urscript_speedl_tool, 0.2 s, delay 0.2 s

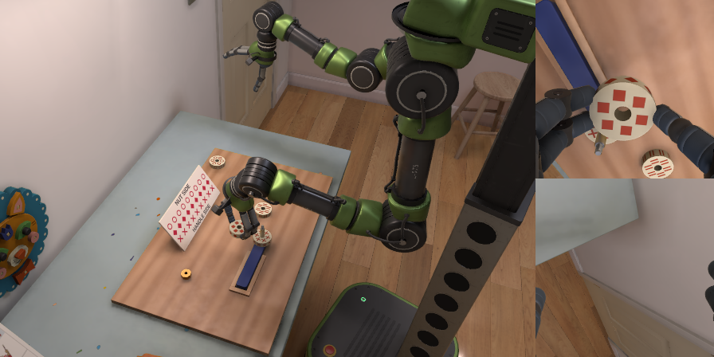R -58 837 1439, -57 76 32, -66 -65 37, 126, tips 0 -75 146, 12 74 147, -12 74 147. L -46 961 851, 0 100 -1, -66 0 75, 44, tips 0 30 145, 12 -31 147, -12 -31 147. Base. Camera 1083, 2 68 73, 100 -3 0

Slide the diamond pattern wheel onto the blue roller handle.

speedl(in_tool([-0.002, -0.001, -0.001, 0.00, 0.00, 0.00]), a=5) # right
rq_move(0) # right
set_thumb([0.000, 0.000, 0.000]) # right
set_index([0.000, 0.000, 0.000]) # right
set_middle([0.000, 0.000, 0.000]) # right
speedl(in_tool([-0.057, -0.021, 0.002, 0.00, -0.01, -0.03]), a=5) # left
rq_move(196) # left
set_thumb([0.000, 0.000, 0.000]) # left
set_index([0.000, 0.000, 0.000]) # left
set_middle([0.000, 0.000, 0.000]) # left
set_base([0.000, 0.000, 0.00])
